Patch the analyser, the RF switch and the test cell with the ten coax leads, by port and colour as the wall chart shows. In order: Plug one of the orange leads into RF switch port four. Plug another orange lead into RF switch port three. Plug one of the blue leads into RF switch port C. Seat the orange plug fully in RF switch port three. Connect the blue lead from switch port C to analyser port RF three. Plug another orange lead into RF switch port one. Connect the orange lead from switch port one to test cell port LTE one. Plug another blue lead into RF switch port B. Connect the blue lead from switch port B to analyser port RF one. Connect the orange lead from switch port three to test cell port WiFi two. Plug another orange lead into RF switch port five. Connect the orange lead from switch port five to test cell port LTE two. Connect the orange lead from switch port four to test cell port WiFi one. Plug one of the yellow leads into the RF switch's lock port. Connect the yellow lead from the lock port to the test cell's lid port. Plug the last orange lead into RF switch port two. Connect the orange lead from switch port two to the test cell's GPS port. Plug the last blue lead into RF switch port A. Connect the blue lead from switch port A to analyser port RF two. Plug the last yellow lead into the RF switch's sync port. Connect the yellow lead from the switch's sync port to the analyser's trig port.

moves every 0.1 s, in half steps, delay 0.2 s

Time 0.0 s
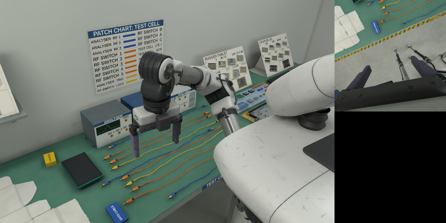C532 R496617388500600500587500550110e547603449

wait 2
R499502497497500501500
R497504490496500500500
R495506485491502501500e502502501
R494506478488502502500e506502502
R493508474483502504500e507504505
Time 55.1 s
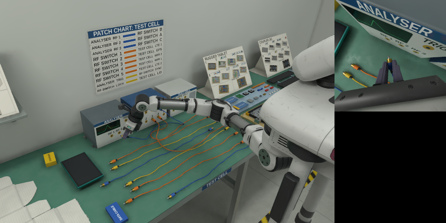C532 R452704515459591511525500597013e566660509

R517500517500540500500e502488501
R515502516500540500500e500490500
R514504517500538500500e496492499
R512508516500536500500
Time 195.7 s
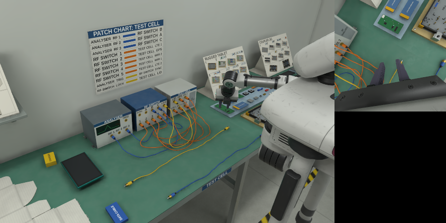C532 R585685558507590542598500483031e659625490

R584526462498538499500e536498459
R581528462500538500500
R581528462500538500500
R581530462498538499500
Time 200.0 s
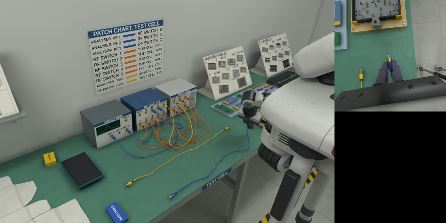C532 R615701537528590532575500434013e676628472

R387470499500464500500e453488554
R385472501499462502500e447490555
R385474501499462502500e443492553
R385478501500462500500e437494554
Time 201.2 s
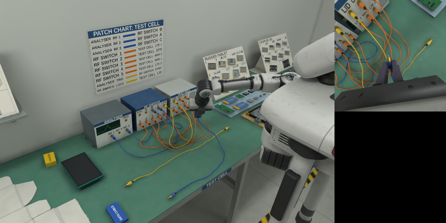C532 R542686537496591542599499510013e636623504

R383496506500464500500e414514526
R381498508502462501500e415518521
R383502509502462501500e416520517
R384508511502464501500
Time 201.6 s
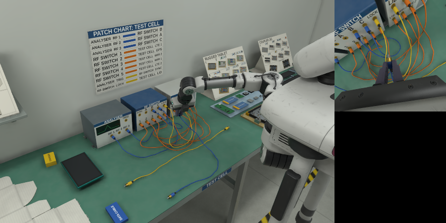C532 R517684538485591539593500536013e619626511

R389516515502468501500
R402526518502476501500
R421532521502484501500
R447530518e453520499
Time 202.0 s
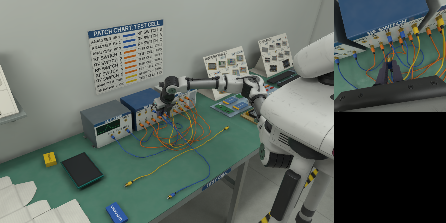C532 R493687540476591534581500558013e600631514

R471526515500498500500
R489514509
R499506504
hold
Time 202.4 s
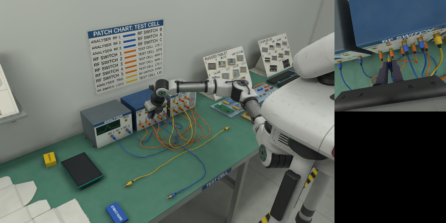C532 R483692543474591533578500562013e589636514

hold
hold
R497500513
R493500526
R489500528
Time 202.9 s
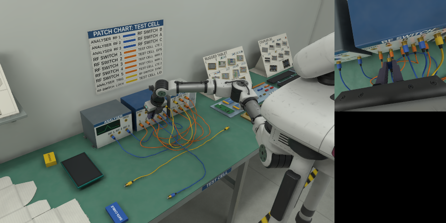C532 R483693544474591533578500562013e588637514

R487500524
R484500521
R486500519
R486500519
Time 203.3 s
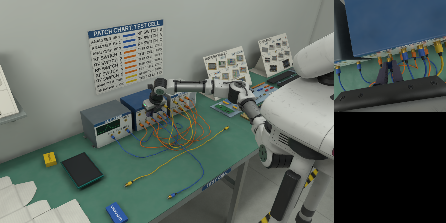C532 R481693549474591533578500562013e585638513

R484502521
R487502518
hold
hold
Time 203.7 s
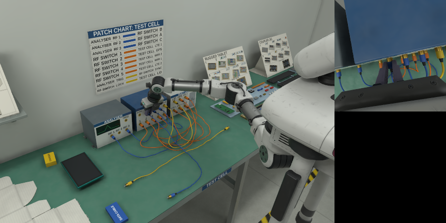C532 R479693551475592532578500562013e582639513

R495500506e506490500
R498500499
hold
R498498499
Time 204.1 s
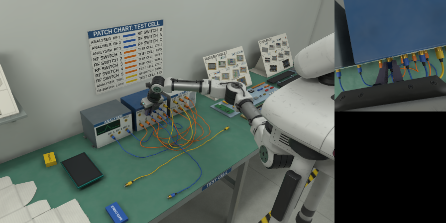C532 R479693551475592532578500562013e582639513

R498498499
hold
R498498499502498501515
hold
hold
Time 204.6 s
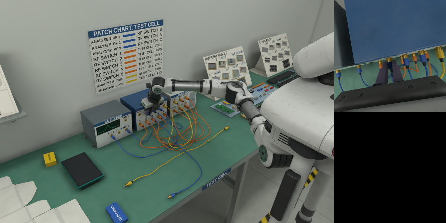C532 R479693551474591533578499562013e583638513

hold
hold
hold
hold
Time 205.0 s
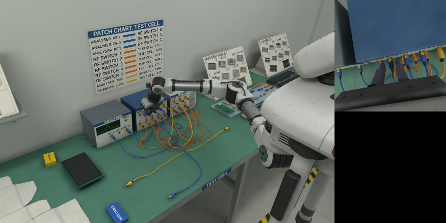C532 R478692551474591533578499563028e583638513

hold
R508484491
R514466478500498500503
R525452453500492500500
R531450431500482500500e552466501
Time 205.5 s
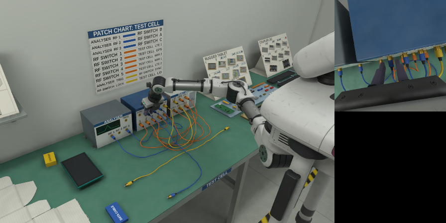C532 R480690549474591533578500563028e584637513

R533462417500472500500e557476502
R531476410498464499500e557486502
R529490409498462499500e551496502
R527496409497460500500e547500501
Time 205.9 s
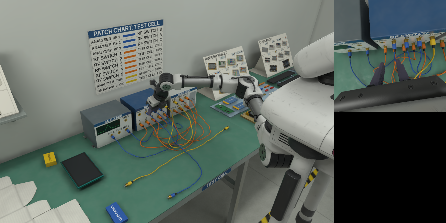C532 R486681535469590529567499574031e594631513

R525500408499460502500e540504500
R525504408500460500500e537508500
R525508408498460499500e533514502
R525512408498460499500e527516502
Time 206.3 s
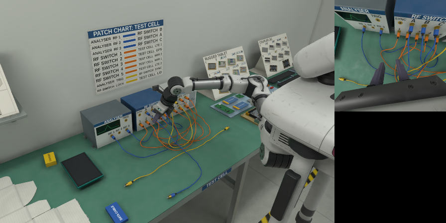C532 R492681516462590519544500590031e604631514

R524514409498460499500e521516503
R525516410500460500500e517516502
R524518409500460500500e511518502
R524518409498462499500e506518502
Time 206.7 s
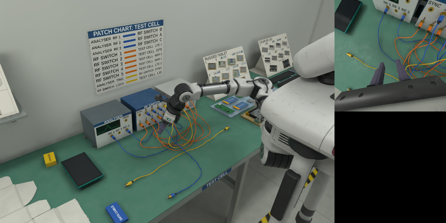C532 R497683497458591507516499599031e609634514

R522520411498462499500e505518504
R522522411499460502500e500520503
R522524411500460500500
R524526412498462499500
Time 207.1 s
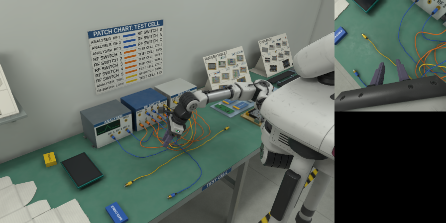C532 R502687477458591495488499599031e611637514

R524530412498462499500
R523532413500460500500e479524506
R523534413500460500500e470518503
R521538415498462499500e465520504
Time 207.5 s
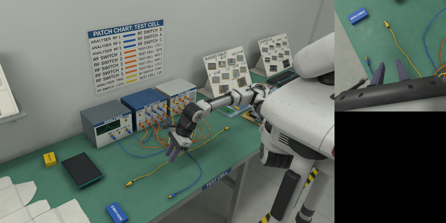C532 R507693459461591484460500592031e609642515

R522542421498470499500e465520504
R518542431500478500500
R515536449500488500500
R509526468500494500500
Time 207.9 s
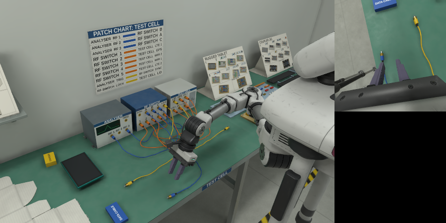C532 R512701442467591474439500579031e601646516

R505514486
hold
hold
hold
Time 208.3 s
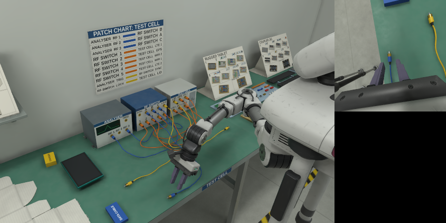C532 R513706436468591473436500576031e597649516

hold
R497510497500506500500
R492518493500510500500
R491526489500514500500
R489530488500516500500
R491532489500514500500
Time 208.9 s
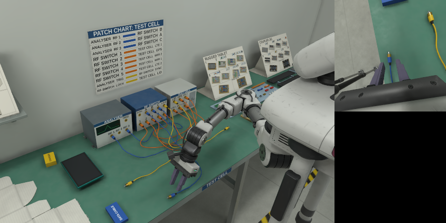C532 R513708435467591474438500579031e595650516

R491532492500508500500
R494528495500504500500
R495522496
hold
